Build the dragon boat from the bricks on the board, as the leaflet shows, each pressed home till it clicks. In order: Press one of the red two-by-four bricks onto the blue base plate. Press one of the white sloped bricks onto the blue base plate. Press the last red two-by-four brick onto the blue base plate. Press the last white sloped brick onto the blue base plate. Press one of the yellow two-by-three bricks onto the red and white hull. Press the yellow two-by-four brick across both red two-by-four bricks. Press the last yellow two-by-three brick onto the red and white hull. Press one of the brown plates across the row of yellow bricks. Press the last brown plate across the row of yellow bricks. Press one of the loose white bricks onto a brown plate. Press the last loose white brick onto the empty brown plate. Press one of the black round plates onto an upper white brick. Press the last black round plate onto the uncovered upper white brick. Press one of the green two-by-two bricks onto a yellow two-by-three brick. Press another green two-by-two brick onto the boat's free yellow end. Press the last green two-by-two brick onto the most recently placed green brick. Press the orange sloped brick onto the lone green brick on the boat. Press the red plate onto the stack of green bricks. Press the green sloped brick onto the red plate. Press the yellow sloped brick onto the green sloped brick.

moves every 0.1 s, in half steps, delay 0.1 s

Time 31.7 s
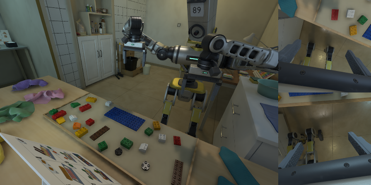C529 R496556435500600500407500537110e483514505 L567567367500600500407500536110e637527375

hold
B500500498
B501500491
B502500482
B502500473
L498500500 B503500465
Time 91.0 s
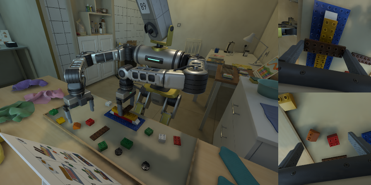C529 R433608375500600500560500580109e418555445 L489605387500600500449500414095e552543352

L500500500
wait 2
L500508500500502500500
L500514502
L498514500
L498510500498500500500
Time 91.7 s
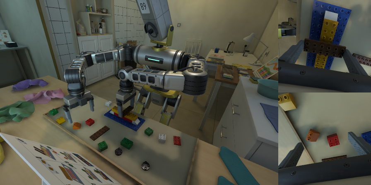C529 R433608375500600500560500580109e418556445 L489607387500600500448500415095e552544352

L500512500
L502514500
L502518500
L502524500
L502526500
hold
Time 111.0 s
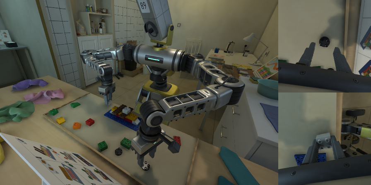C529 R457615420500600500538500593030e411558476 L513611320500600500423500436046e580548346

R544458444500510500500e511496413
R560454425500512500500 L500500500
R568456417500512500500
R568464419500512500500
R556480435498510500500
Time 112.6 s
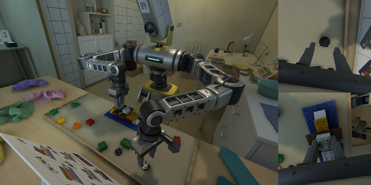C529 R479604393500600500551500586030e423557438 L513611320500600500423500436046e580548346

R500510500
R500514500
R500518500
R500522500
hold
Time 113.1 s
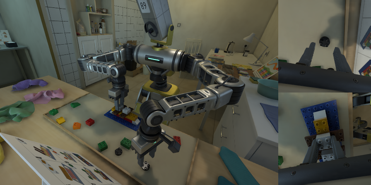C529 R479606393501600499551500586030e423559439 L513610320500600500423500436046e580548346

hold
L500526498
R500518500 L500548500
R500510500 L500546500
R500502500 L500530498
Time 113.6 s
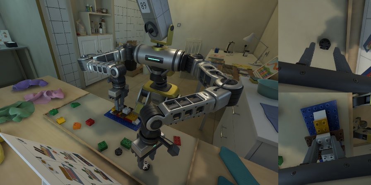C529 R479606393500600500551500586030e423559438 L513616320500600500423500436046e580550346

R500500500 L500516498
hold
hold
R500500500500500500515 L500500500500500500487
hold
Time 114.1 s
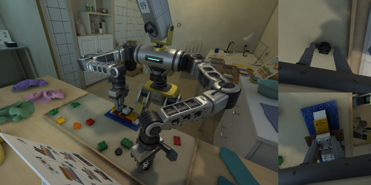C529 R479606393501600500551500586030e423559438 L513620320500600500423500436046e579552347

hold
hold
L500500502500500500468
hold
hold
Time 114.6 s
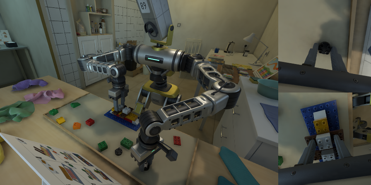C529 R479606393500600500551500586045e423558438 L513620320500600500423500436031e579552347

hold
hold
hold
L501500498
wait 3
R500480500 L500482500
R496462501500500500493 L499466504
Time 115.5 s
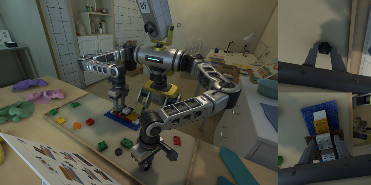C529 R479606393500600500551500586045e423558438 L513620320500600500423500436031e579552347

R475464500500498502500 L493462520500498500500e504474499
R449478500 L483466541500494500500
R418490500500496500500 L474464568500490500500
R392500498500494500500 L466464589502488500500
R382508498500492500500 L463464598502486500500
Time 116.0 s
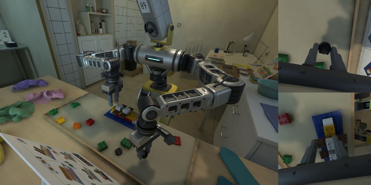C529 R468599393500600500549500587038e419554445 L510610329500600500426499433031e580546346

R382512498500492500500 L463468600500484500500
R382514498500494500500 L463470600500484500500
R382516498500494500500 L463472600502486500500
R384516498500492502500 L461474600502486500500
R385518500500492502500 L462474602502484500500
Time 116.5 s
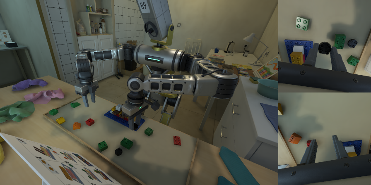C529 R435602393501600500544500590038e413554461 L500601357500600500436500423031e571542347

R385518500500492500500 L462478602500484500500
R382520498500494500500 L465482597500486500500
R384520498499494502500 L470492580500488500500e447488517
R388520499499492502500 L479502555502492500500e462494514
R404516497 L491512529502496500500e481502507
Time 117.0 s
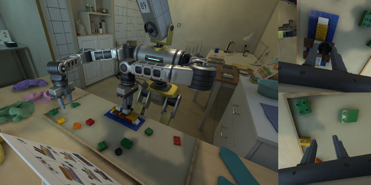C529 R403607393501600500538500593038e412555464 L490596383500600499447499415031e555538351

R427512496500496502500 L496516509
R451508496500496502500 L500510500
R470506497
R485502500
R496500499
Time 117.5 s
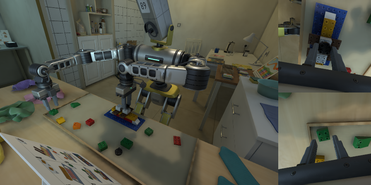C529 R384611393500600500534500594038e413555459 L489598387500600500449500414031e552539352

hold
hold
L498508500499500502500
L498516500
L498514500
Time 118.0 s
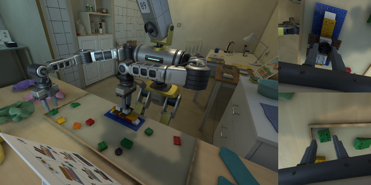C529 R384611393500600500534500594038e413555458 L489600387500600499449499414031e552539352

L498510500
L500510500
L500512500
L500518500
L500522500
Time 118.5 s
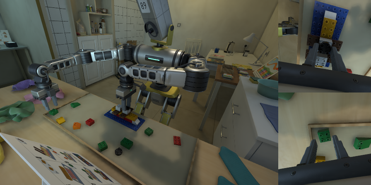C529 R384610393500600500534500594038e413555458 L489602387499600499449499414031e552541352

L500518500
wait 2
L500510500
L500502500500500500515
L500500500
hold
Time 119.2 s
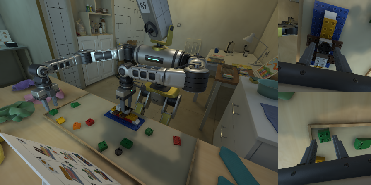C529 R384611393500600500534500594038e413555458 L489603387499600499449499414046e552541352

hold
L502496500
L502480500
L499466496501498498500
L498472476501482498500
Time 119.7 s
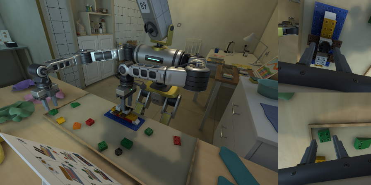C529 R384610393500600500534500594038e413555458 L489599387499600499449499414046e552540352

L498488449500464500500
L496504419500444500500
L493516397500428500500
L493526388500424500500
L493528388500424500500
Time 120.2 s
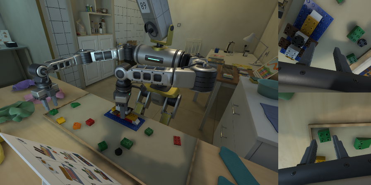C529 R384610393500600500534500594038e413555458 L487599367500600500495500400046e557539350

L493530388498424500500
L494534392498426500500
L496532410498438500500
L495528431498452500500
L495522456498468500500
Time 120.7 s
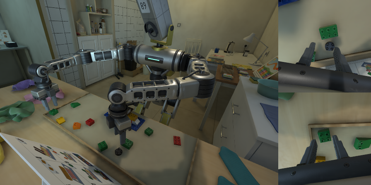C529 R384611393500600500534500594038e413555458 L486608339500600500557500418046e557545350

L498516476498482500500
L500510490
hold
L500500500500500500500
hold
hold
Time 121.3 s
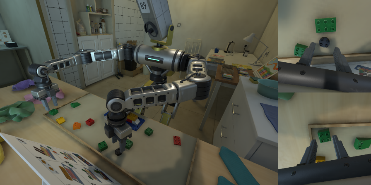C529 R384611393500600500534500594038e413555458 L486611334500600500567500426046e555547351

L498524500
L498546500
L500546500
L500530500
L500516500
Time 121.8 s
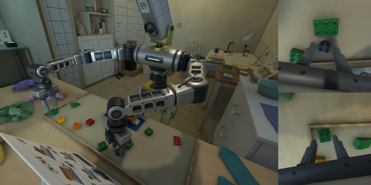C529 R384611393500600500534500594038e413555458 L485619334500600500567500426046e554551351

hold
hold
L500498500500500500487
hold
L500500500
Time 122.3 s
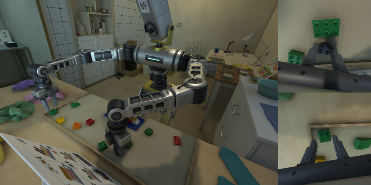C529 R384611393500600500534500594038e413555458 L485620334500600500567500426033e554552351

hold
L500500500500500500468
hold
hold
hold
L500482500
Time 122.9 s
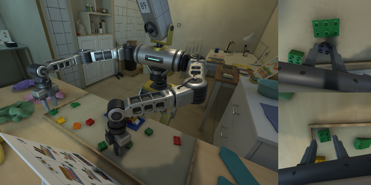C529 R384611393500600500534500594038e413555458 L485620334500600500567500426030e554552351

L501466504500502500500
L497460521500512500500
L495462545500526500500
L491460572500544500500
L488460594502560500500
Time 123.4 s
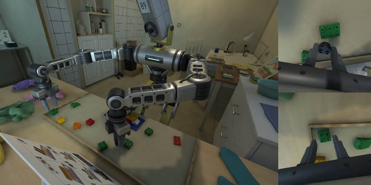C529 R384611393500600500534500594038e413555458 L485611341500600499555500417030e555547351

L487460604502566500500e489470505
L485462607500566500500
L486466609500566500500
L488468608502566500500
L488470608502568500500
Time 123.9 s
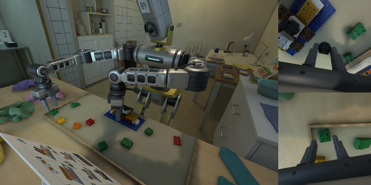C529 R384611393500600500534500594038e413555458 L481600370500600499496499400030e552540352

L487476604500566500500
L488488585500552500500
L492500560502536500500
L495510530502520500500
L499516511
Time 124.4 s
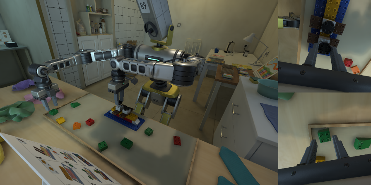C529 R384611393500600500534500594038e413555458 L479597393500600500449500414030e542538357

hold
hold
hold
L500510498
L500520498
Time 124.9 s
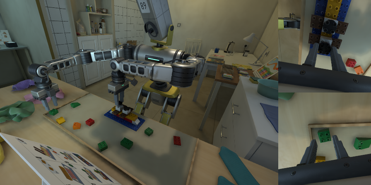C529 R384611393500600500534500594038e413555458 L478599393500600500448500414030e541539358

L500518498
L500510500
L500510500
L500516500
L500520500
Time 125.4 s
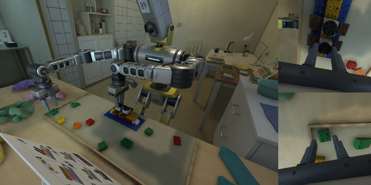C529 R384610393500600500534500594038e413555458 L478602393500600500448500414030e541541358

L500520500500500500500
L500522500
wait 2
R500512498
R500524498
R498530499
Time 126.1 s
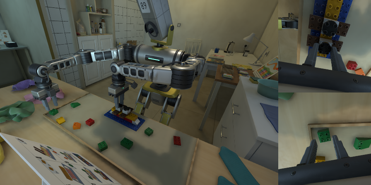C529 R384611393500600500534500594038e413555458 L478602393499600500448499414030e541541358

R498528499 L500520500
R500526498 L500512500
R500522498 L500502500
R500512498 L500500500
hold
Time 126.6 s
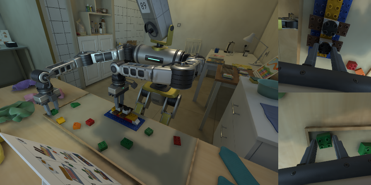C529 R384619392500600500534500594038e414558458 L478602393499600500448500414030e541541358

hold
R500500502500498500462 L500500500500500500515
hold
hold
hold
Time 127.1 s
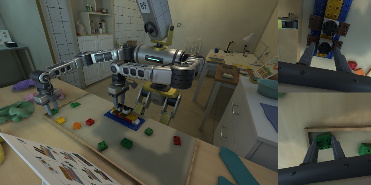C529 R384619393500600500533500594030e414558458 L478602393499600500448499414045e541541358

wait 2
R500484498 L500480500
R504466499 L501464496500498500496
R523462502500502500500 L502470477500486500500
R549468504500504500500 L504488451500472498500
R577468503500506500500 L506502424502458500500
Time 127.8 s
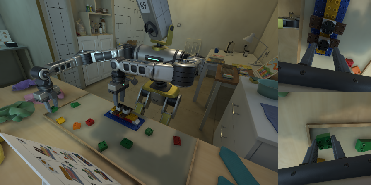C529 R386613393500600500534500594031e413556459 L479597391499600500452499412041e543539357

R600466506500506498500 L506512402500448500500
R611468507500506498500e494486524 L508520393500444500500
R611472507501508498500 L507522395500442500500
R613474507501508498500 L507522395500442500500
R615474506502508500500 L507522395498444500500
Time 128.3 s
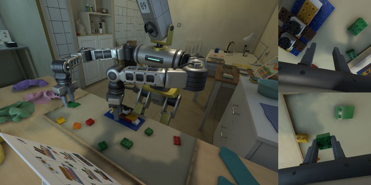C529 R412605394500600500539501592030e411553466 L480600365500600501499501400041e551541352

R615476506500508500500 L509524395498444500500
R615476506500508498500 L507524397498446500500
R615478506501506498500 L505520412500454500500
R615480506501506498500 L504516433500464500500
R617482506500508498500 L501510454498476500500
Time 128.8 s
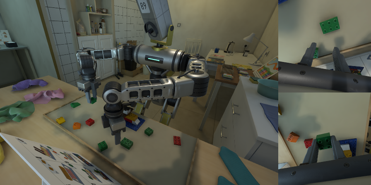C529 R444598396499600500546500589030e413553460 L482606337500600501548501412041e553545352

R611486507500508500500 L501506473498484500500
R590494506502506500500 L501504487
R563504503
R532512502500502498500
R510516500
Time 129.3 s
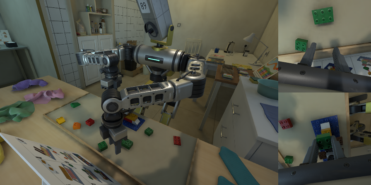C529 R470595397500600500551500586030e418553445 L483608330500600500560500420041e551546352

hold
hold
R500500500
hold
hold
R500514500
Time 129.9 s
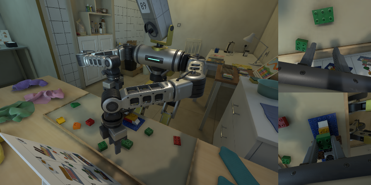C529 R471597397500600500551500586030e418554445 L483608330500600500560500420041e551546352

R501528498
R501538498
R504542499e499514504
R502530500
R500516498
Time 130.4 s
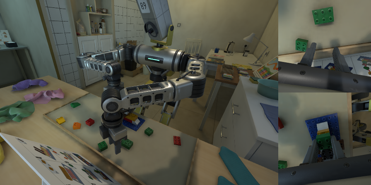C529 R472606397500600500551500586030e419557445 L483608330500600500560500420041e551546352

R500512500
R500512500
R500516500
R500520500
R500518500
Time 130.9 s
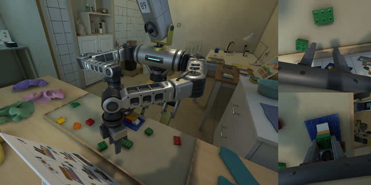C529 R472608397500600500551500586030e419558446 L483608330500600500560500420041e551546352

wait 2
R500508500
R500502500500500498515
R500500500
R500498500500500500500
hold
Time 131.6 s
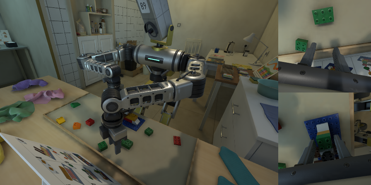C529 R472608397501600500551500586045e419559446 L483608330500600500560500420041e551546352

R500496500
R500480500
R498464499500498500500 L498500500
R481464488500490500500 L489502507
R459474475500480500500 L477504514
